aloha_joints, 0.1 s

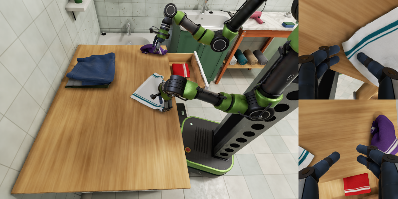R joints 3 12 104 36 -106 77, 582 -193 972, 35 -8 -93, 24 -96 17, 32, tips 0 -25 146, 12 24 146, -12 24 146. L joints 6 -12 116 32 -80 125, 425 196 885, -1 0 -100, 64 -77 -1, 32, tips 0 25 145, 12 -24 146, -12 -24 147. Torso joints 698. Base. Camera 380 705 1564, 15 -60 -78, -96 -28 3
[0.097, -0.210, 2.018, 0.567, -1.401, 2.188, 0.26, 0.000, 0.025, 0.145, 0.012, -0.024, 0.146, -0.012, -0.024, 0.147, 0.051, 0.204, 1.810, 0.621, -1.848, 1.352, 0.25, 0.000, -0.025, 0.146, 0.012, 0.024, 0.146, -0.012, 0.024, 0.146, 0.698, 0.000, 0.000, 0.000]

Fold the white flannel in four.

[0.105, -0.183, 2.041, 0.587, -1.465, 2.182, 0.26, 0.000, 0.026, 0.145, 0.012, -0.025, 0.147, -0.012, -0.024, 0.147, 0.034, 0.193, 1.816, 0.644, -1.811, 1.437, 0.25, 0.000, -0.025, 0.146, 0.012, 0.024, 0.146, -0.012, 0.024, 0.146, 0.698, 0.000, 0.000, 0.000]
